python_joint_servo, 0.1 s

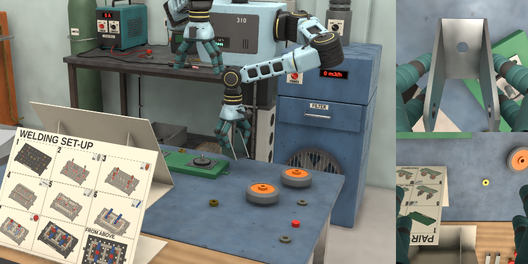R joints 101 -20 -62 23 -108 109 132, 549 56 1184, 0 0 -100, 0 100 0, 112, tips 19 -66 131, 19 66 131, -19 66 131, -19 -66 131. L joints 84 37 -108 115 -106 75 48, 385 112 903, 3 4 -100, 84 -55 0, 50, tips 19 33 131, 19 -33 131, -19 -33 131, -19 33 131. Torso joints 768. Base. Camera 1912 662 1495, -86 -38 -33, -41 91 1
right.servo_j([1.762, -0.341, -1.089, 0.408, -1.890, 1.900, 2.310])
right.gripper.move(0.112)
right.move_thumb(0.019, -0.066, 0.131)
right.move_index(0.019, 0.066, 0.131)
right.move_middle(-0.019, 0.066, 0.131)
right.move_ring(-0.019, -0.066, 0.131)
left.servo_j([1.461, 0.653, -1.882, 2.008, -1.856, 1.308, 0.836])
left.gripper.move(0.050)
left.move_thumb(0.019, 0.033, 0.131)
left.move_index(0.019, -0.033, 0.131)
left.move_middle(-0.019, -0.033, 0.131)
left.move_ring(-0.019, 0.033, 0.131)
torso.move(0.768)
base.move(0.000, 0.000, 0.000)

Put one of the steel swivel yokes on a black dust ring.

right.servo_j([1.760, -0.337, -1.088, 0.416, -1.889, 1.901, 2.314])
left.servo_j([1.439, 0.530, -1.810, 1.912, -1.835, 1.363, 1.247])
left.gripper.move(0.035)
left.move_thumb(0.019, 0.019, 0.127)
left.move_index(0.019, -0.012, 0.125)
left.move_middle(-0.019, -0.012, 0.126)
left.move_ring(-0.019, 0.011, 0.126)
